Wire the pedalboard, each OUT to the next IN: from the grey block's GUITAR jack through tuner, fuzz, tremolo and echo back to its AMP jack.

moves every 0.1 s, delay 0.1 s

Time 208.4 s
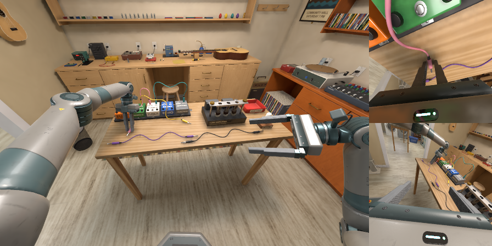C542 R559588330416542536533487593128e633627258 L408644389497591459600500491013e402563334

hold
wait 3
L500488499
L500475499501500500500
Re500500502 L499460501506499501500e478468493
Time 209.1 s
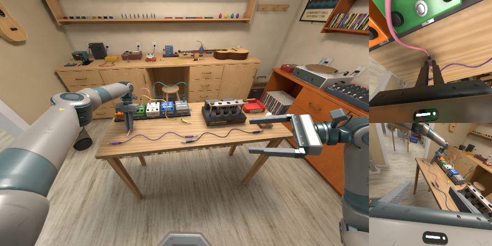C542 R559588330416542536533487593128e633627258 L408643389496591459600500491013e401561333

L498452502512497501500e463455484
L497449505520496502500e450451475
L496450507526494502500e445452467
L494453513531494502500
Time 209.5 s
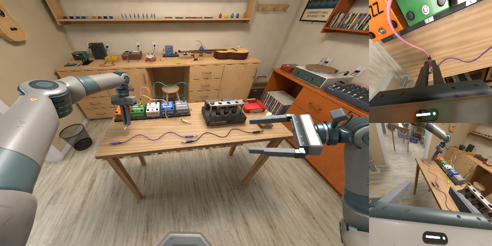C542 R559588330416542536533487593128e633627258 L407627391495597475600504494013e385544325

L492454520534493502500
L489458528536493503500
L487462536538492503500
L484469543538493504500
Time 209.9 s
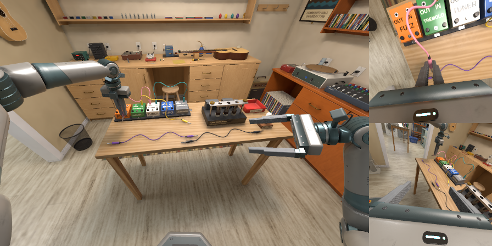C542 R559587330416542536533487593128e633627259 L404612399491599514600509505013e370534313

L482476547538493504500e480498481
L481483551538493504500
L481490553538493504500
L482497553538493504500
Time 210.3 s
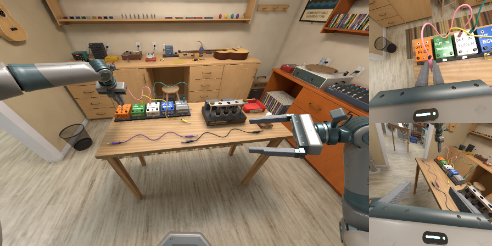C542 R559587330416542536533487593128e633627259 L397604418482579559598508520013e364535308

L482504553537493504500
L485511550534494503500
L487520546528496503500e513545517
L490526537520497502500
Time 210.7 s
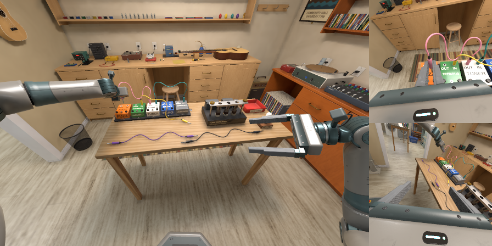C542 R559587330417542536533487593128e634627259 L391607436474549583596502529013e365549311

L493528524511498502500
L495525513
L497518505
L498511501
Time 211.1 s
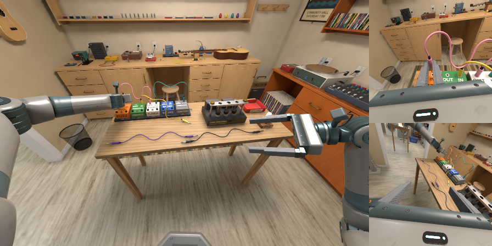C542 R559587330417542536533487593128e634627259 L389616443472541587595500531013e369557315

hold
hold
L500500499
hold
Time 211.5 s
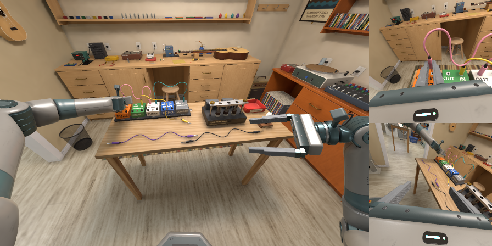C542 R559587330417542536533487593128e634627259 L389617443471541587595501531013e369558315

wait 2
L500502499501500500500
L500505500
L500509500
L500512500
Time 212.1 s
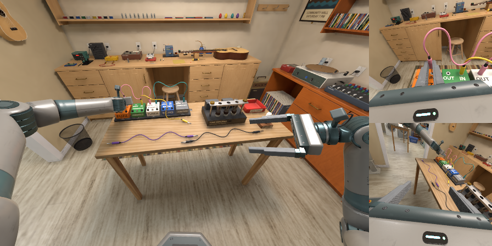C542 R559587330417542536533487593128e634627259 L389618443471540587595500531013e370560315

L500515499
L500517499e506510504
L500517499e507510505
L500520499e506511503
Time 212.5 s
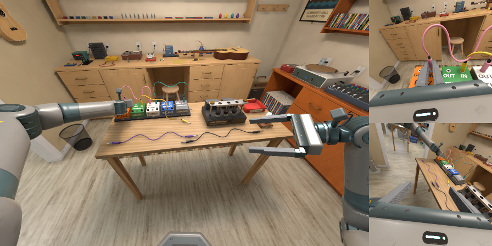C542 R559587330417542536533487593128e633627259 L389624444471539587595500531013e371563316

L499521499e506513504
L499522499e506512504
L499523499e505510503
L499521499e504507502
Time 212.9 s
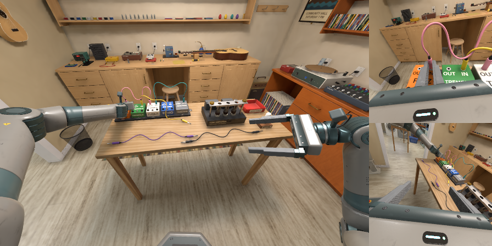C541 R559587331416542536533487593128e633627260 L389627444471538588595500531013e371566317

Le504504503
L499514499
L500506499
L500499499
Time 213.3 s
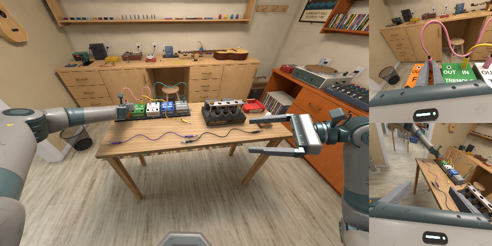C541 R559588331416542536533487593128e633627260 L389627444471537588595500531013e371567318

L500497499
hold
hold
L500497498500500500500
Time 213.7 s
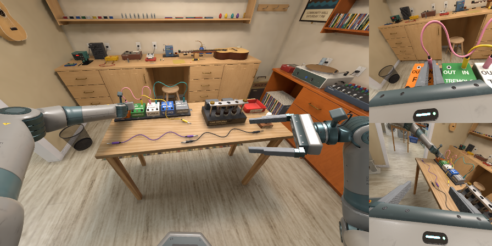C542 R559587330417542536533487593128e634627259 L389627443471540587595500531013e371565316

hold
hold
hold
L500498499500500500511
L500498497
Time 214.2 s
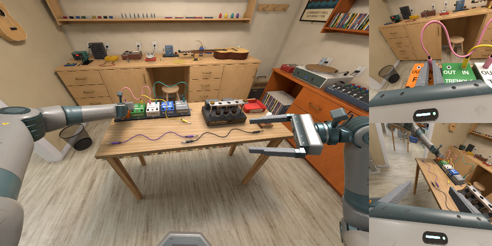C542 R559587330417542536533487593128e634627258 L389627443471540587595500531014e371565316

L503495488
L507491477
L512482464499500499500e483486487
L517473453498499498500e480479484
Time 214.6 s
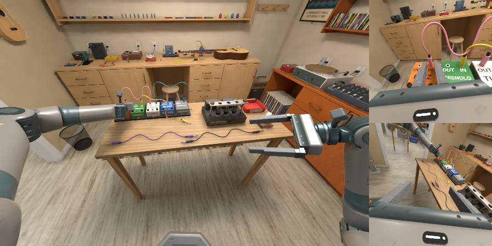C542 R559587330416542536533487593128e634627258 L392623435471540587595500531024e367563313

L525466448494498494500e481472484
Re499499500 L533463447489496489500e487468488
L542461455484494483500e498462497
L549462463480493479500
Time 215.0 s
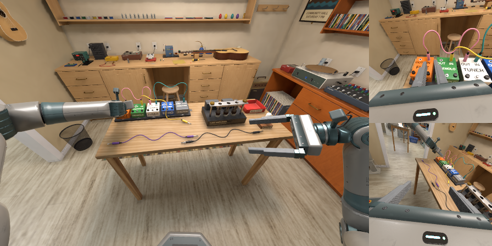C542 R559588330416542536533487593128e633627258 L402613420473552581593493535024e362553308

L558466474477492476500
L565470481476492475500
L571476487476492474500e538473528
L574481490476492474500
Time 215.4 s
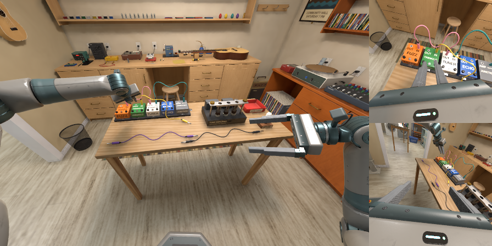C542 R559587330417542536533487593128e634627259 L422602413485577562585478548024e370541314

L576489494476492474500
L577496496476492474500
L576505498476492474500
L575512498476492474500e551518530
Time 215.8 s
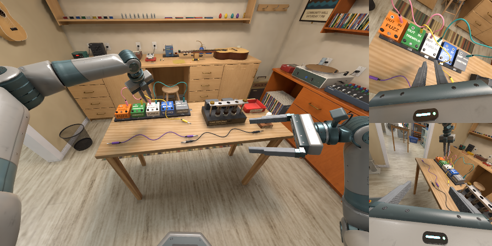C542 R559587330417542536533487593128e633627259 L449600412507593537571470564024e385540325

L573521499477492474500e550524527
L570528499477492474500
L565536500478492475500
L559543500480493477500
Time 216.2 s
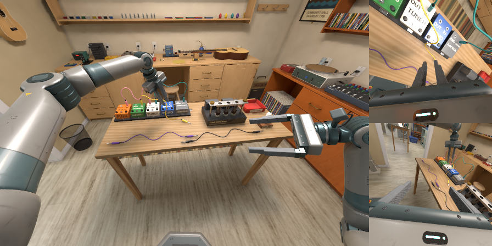C542 R559587330417542536533487593128e633627258 L476611412537593509553471580024e402550334

L549547500485494482500
L539546500490496487500
L527539499494497492500
L517531499
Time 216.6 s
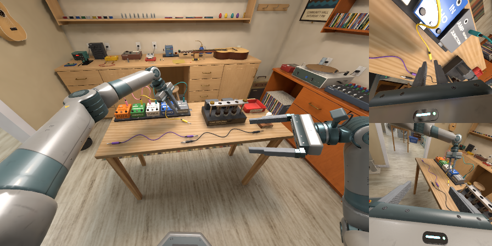C542 R559587330417542536533487593128e633627258 L488625413549587500545475586024e415564337

L509521499
L504513499
L502507498
hold
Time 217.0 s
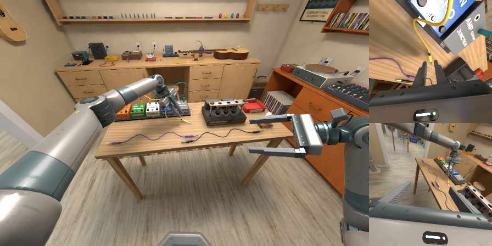C542 R559587330416542536533487593128e633627258 L491631413550586500544475586024e417568337

hold
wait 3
L498498499
L497498499
hold
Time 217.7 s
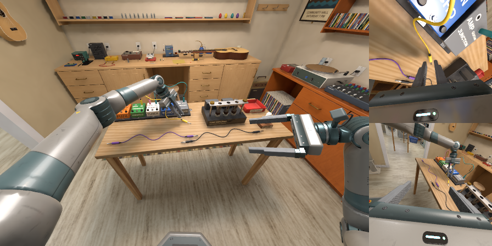C542 R559587330416542536533487593128e633627258 L491631413550586500544475586024e417568337

hold
L499499499
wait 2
L506507498500501499496
L512516497500502499500e517507502
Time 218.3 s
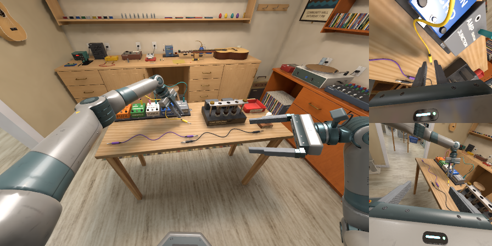C542 R559587330416542536533487593128e633627258 L491631413550586500544475586024e418569337

L515522497500502499500
L513522498500502499500
L510519498
L506515499
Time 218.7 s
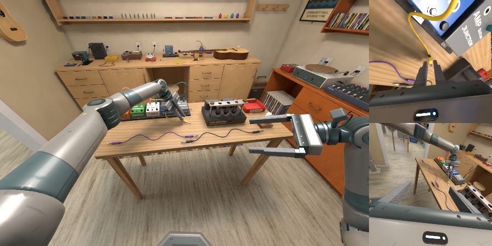C542 R559588330416542536533487593128e633627258 L496639412552586498546474585020e423573338

L504510500
L503507499
R499499499 L501505499
hold
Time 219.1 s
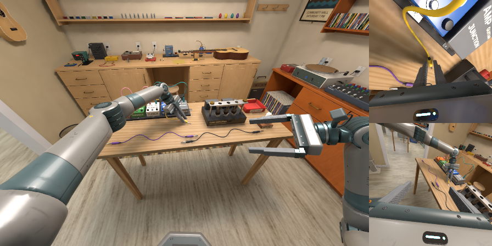C542 R559588330416542536533487593128e633627258 L498643413552586498546474585020e426574338

hold
hold
L499499499500500500480
hold
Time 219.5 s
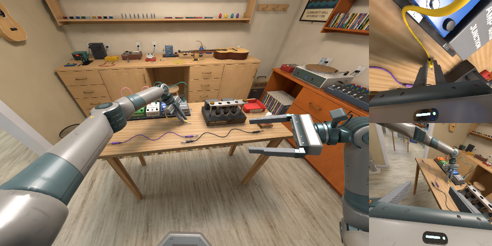C542 R559588330416542536533487593128e633627258 L498643413552586498546474585013e426575338

hold
hold
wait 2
L499487498
L498474498501500500500
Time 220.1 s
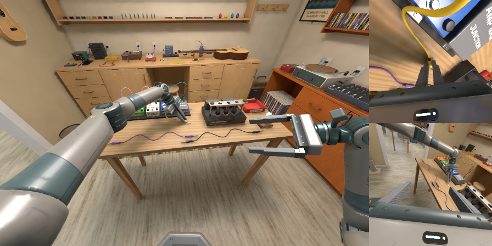C542 R559588330416542536533487593128e633627258 L498643413552586498546475585013e426574338

L493456499503500499500
L485446500505502498500
L473440502511504497500e457474495
L461441504516506497500e445475489
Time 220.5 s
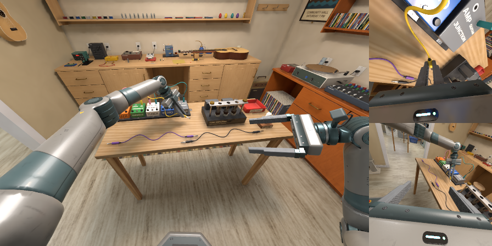C542 R559588330416542536533487593128e633627258 L494626413553585502547469582013e416567337

L448449506522507497500e433479483
L439457507525507499500e430488476
L433468508528507502500e431493472
L430473509529507504500e435496468
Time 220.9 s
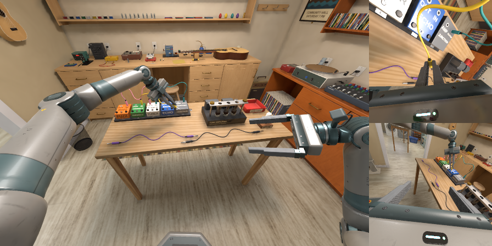C542 R559587330416542536533487593128e633627258 L475611416554581522553447566013e392561329

L428480510529507508500
L427484511528506511500
L427488511528505515500
L426490512527504518500
